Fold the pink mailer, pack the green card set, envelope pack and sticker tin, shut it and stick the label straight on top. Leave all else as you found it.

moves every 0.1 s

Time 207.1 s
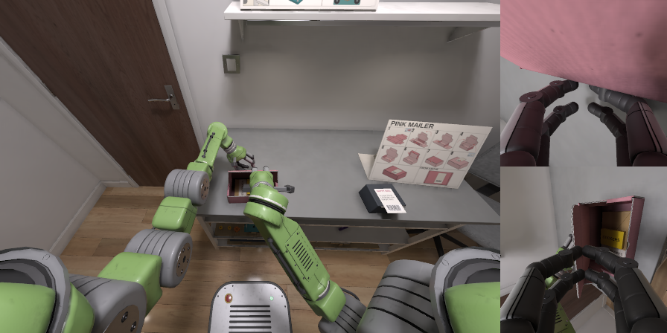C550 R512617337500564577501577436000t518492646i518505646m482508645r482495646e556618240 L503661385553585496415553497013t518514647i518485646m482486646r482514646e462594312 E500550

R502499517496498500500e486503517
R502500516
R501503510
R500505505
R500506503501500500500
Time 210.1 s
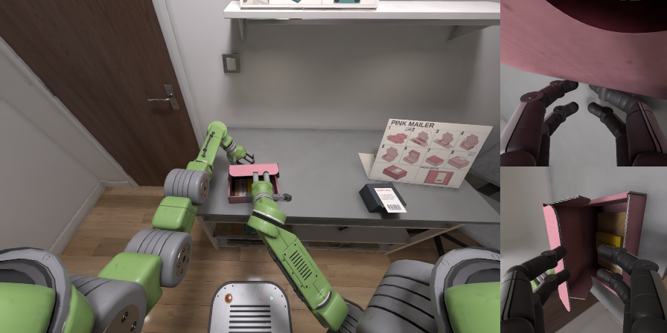C550 R513630341499562578501578438041t518470646i518527647m482527646r482472645e558623238 L502660385553585495415553497013t519514647i518485647m482486646r482514646e462594312 E500550

R498475513468499499500i500499500m500499500r500495501e458469561 Lt499499499
R499482518469500499500t500506499i500492498m500492498r500505500e463468566 Li500499500e500502498
R498488521470500499500t500512497i500484495m500483495r500513498 Lt500501500
R499492522470500499500t500516495i500480493m500480493r500514497
R500493521472500500500t500497501i500508502m500508502r500484506 Lt500501501i500497500
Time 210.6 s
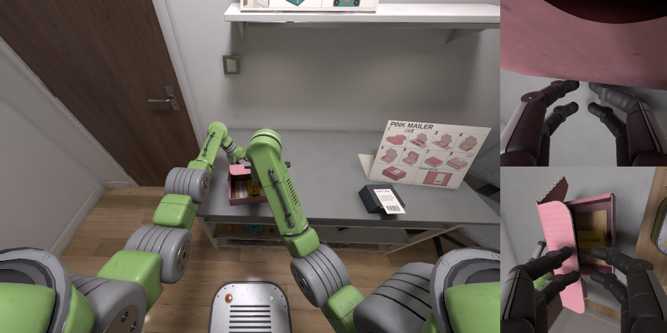C550 R512625348500594535502535406016t518481644i518513642m482513642r482487642e542606267 L503662385553585494415553497012t519514646i518486647m482486646r482514646e462594313 E500550

R501492513481500500500r500484505e489470541 Li500498500
R501496504491500500500m500516505r500486504e494491523 Li500499500
R501499499e497501508 Li500501500
Rm500502500r500499500e499500504
R501500498500500500500
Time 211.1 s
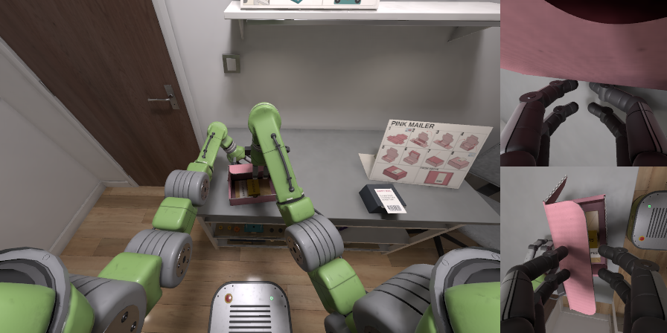C550 R513622351500598518502518402039t518473646i518527646m482528647r482472647e539596277 L503661385553585495415553497014t518514647i518485647m482486646r482514646e462595311 E500550

hold
hold
hold
hold
R513493502500495500500 L488489504500496500500t500505500i500495500m500495500r500505500
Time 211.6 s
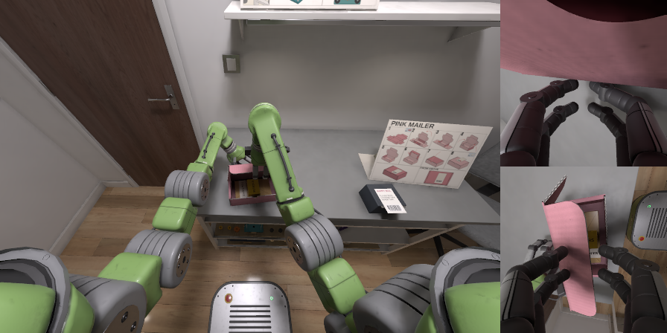C550 R513622351500598517502517402039t518473646i518527646m482528646r482472647e539597277 L503661385553585496415553497013t518514647i518485647m482486646r482514646e462595311 E500550

R528488507500490501500 L475479508500492500500t500511500i500490500m500489500r500511500
R540489515500492507500 L465473508501491498500t500515500i500485500m500485500r500516500
R545495521499497514500 L462474503502493496500t500517500i500483500m500483500r500518500
R549499526498499519500 L457473499503496493500t500517500i500482500m500482500r500518500
R550501528498500519500 L454472495504499491500i500486500m500487500r500513500
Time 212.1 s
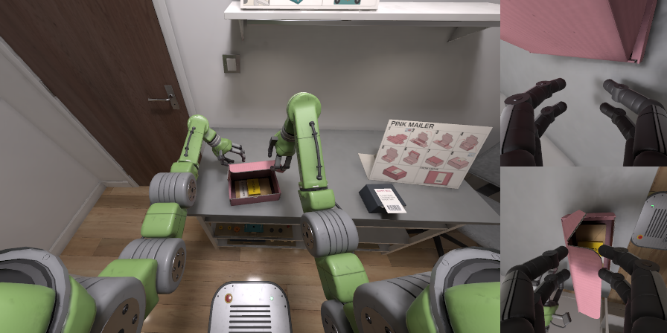C550 R531619360481597515509517402039t518473646i518527646m482529646r482472647e550595283 L486649388558582504419558488054t518536647i518466647m482466647r482535647e452593308 E500550

R544509529499500516500m500499500 L454472488504500489500i500492500m500492500
R534518529499500512500 L458472481504500488500
R520529524 L464473472505501487500
R510535518 L471473463507501486500
R503534508 L482476456507501486500
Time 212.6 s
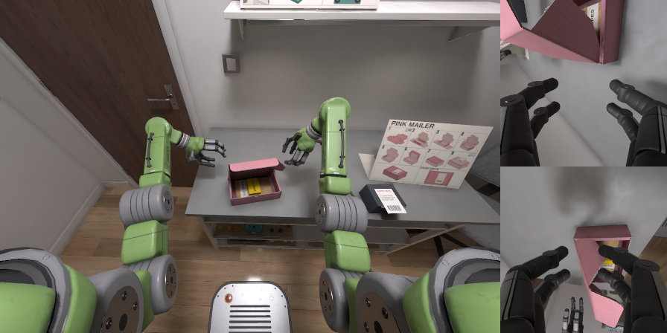C550 R546629374464593512507515401039t518473646i518527646m482528646r482472647e560598294 L466635377573567512433574494068t518542647i518458647m482458647r482542646e440594294 E500550

R499526500 L494480453506502487500
R498515497 L510486453505502489500
L523491457504502492500
L532496471502502495500
L534499486
